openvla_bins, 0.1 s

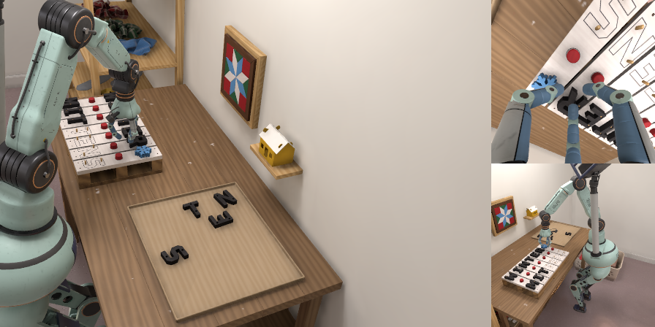R -408 -96 1681, -10 80 59, -62 -52 59, 34, tips 0 -25 146, 22 13 146, -22 13 146. Base. Camera 1077, 9 -81 -58

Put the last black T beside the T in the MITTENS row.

145 138 118 130 113 118 62 128 128 128 128 128 128 128 128 128 128 128 128
